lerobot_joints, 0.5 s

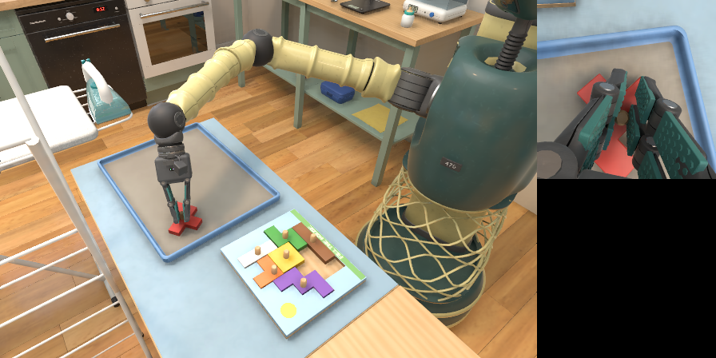R joints 114 60 67 83 120 64 -37, 875 -430 50, 31 41 -86, 80 -60 0, 13. Torso joints 393. Base. Camera 1201 143 732, -56 -49 -67, -66 75 0
{"j1.pos": 114.0, "j2.pos": 60.0, "j3.pos": 66.9, "j4.pos": 82.5, "j5.pos": 119.7, "j6.pos": 64.2, "j7.pos": -37.5, "grip.pos": 11, "t1.pos": 393.4, "forward.pos": 0.0, "left.pos": 0.0, "turn_left.pos": 0.0}

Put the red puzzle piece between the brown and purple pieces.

{"j1.pos": 122.8, "j2.pos": 59.4, "j3.pos": 62.7, "j4.pos": 91.9, "j5.pos": 109.8, "j6.pos": 60.9, "j7.pos": -8.0, "grip.pos": 0, "t1.pos": 393.4, "forward.pos": -0.1, "left.pos": 0.0, "turn_left.pos": 0.0}
